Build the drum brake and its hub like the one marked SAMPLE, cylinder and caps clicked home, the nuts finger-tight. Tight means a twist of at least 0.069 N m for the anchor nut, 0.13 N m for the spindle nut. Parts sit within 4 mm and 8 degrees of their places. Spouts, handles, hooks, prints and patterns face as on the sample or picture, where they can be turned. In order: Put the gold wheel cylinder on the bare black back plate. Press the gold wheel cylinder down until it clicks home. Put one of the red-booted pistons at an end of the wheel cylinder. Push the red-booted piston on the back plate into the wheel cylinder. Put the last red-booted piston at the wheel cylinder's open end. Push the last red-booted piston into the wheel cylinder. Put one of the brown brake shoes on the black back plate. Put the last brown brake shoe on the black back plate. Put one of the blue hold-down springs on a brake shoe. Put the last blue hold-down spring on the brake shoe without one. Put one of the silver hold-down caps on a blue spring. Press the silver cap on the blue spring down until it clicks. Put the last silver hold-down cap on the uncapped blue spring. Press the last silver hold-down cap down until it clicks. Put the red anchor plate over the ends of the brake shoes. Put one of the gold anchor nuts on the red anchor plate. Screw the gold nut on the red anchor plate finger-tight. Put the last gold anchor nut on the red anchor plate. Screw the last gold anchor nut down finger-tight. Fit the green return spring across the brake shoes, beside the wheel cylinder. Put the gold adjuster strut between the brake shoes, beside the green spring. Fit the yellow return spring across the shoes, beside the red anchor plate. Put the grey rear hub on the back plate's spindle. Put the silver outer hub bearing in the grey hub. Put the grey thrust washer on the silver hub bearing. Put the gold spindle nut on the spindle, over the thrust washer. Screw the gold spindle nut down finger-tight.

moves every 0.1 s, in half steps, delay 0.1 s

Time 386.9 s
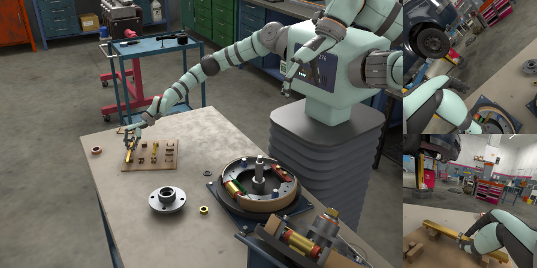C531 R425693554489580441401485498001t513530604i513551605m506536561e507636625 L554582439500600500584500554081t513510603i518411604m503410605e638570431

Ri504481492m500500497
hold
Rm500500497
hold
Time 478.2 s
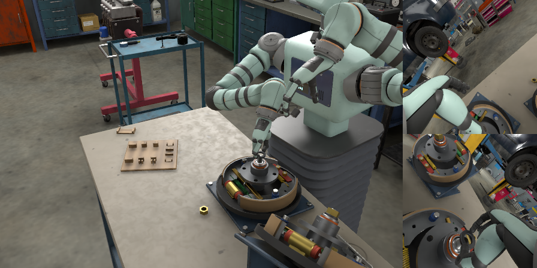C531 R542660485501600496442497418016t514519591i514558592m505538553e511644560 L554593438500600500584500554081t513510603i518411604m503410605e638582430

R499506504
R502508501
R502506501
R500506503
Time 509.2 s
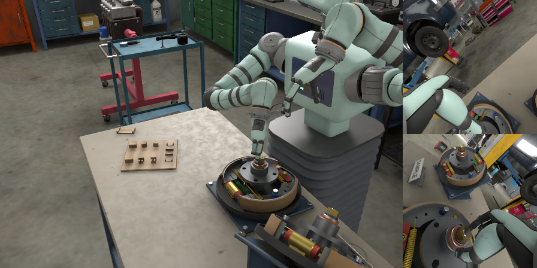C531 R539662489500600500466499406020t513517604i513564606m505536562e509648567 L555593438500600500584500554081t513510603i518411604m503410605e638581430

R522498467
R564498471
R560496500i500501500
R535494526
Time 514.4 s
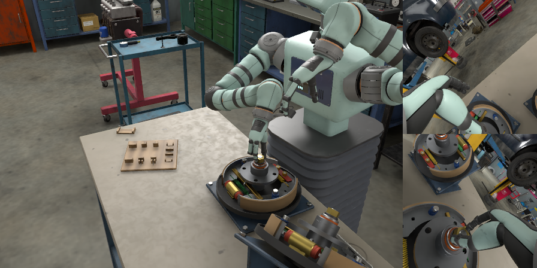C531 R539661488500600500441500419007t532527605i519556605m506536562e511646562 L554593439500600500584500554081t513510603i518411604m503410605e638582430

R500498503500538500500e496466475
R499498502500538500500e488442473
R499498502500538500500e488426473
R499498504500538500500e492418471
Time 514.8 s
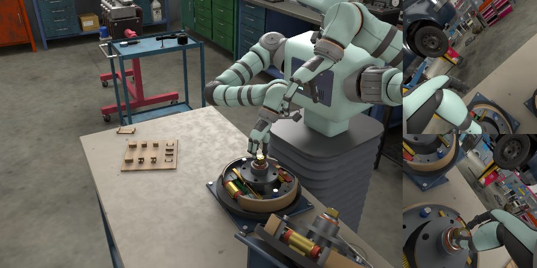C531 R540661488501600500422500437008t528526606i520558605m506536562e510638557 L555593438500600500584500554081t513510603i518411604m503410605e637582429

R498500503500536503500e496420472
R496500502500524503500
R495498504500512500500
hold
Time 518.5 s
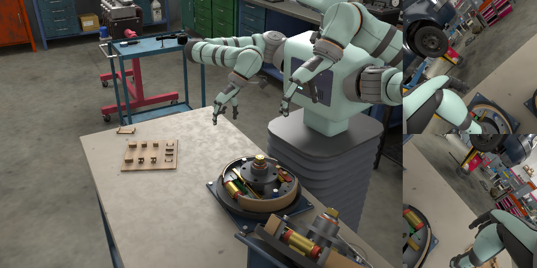C531 R515639508500600500411500455041t512503605i513576606m506536562e494605580 L554593438500600500584500554081t513510603i518411604m503410605e638581430

hold
hold
hold
hold
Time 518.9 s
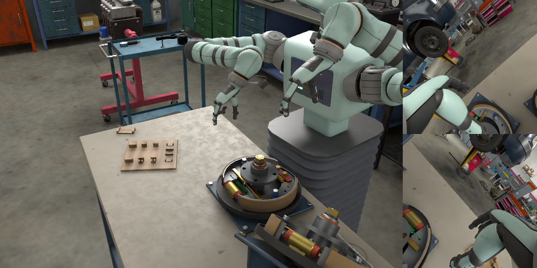C531 R515639508500600500411500455041t512503605i513576606m506536562e494605580 L554593438500600500584500554081t513510603i518411604m503410605e638581430

done
